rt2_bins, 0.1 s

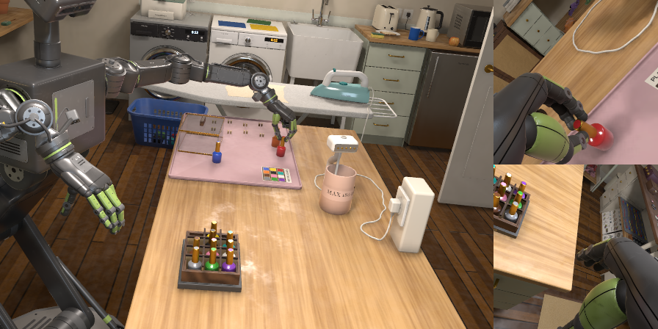R 387 -311 1058, 0 0 -100, 99 15 0, 96, tips 15 -12 123, 21 106 124, 4 106 125, -13 107 122, -28 104 102. L 471 699 919, 8 1 -100, -99 -14 -8, 8, tips 15 -36 123, 24 -60 125, 6 -57 124, -10 -40 65, -22 -39 59. Base. Camera 969 -1081 1626, -30 86 -41, 92 38 11

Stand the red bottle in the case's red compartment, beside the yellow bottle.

0 128 128 128 128 128 128 0 128 128 128 128 128 128 128 128 128 128 128 128 128 128 128 128 128 128 128 128 128 255 128 128 128 128 129 128 128 128 128 128 128 127 128 128 128 128 128 128
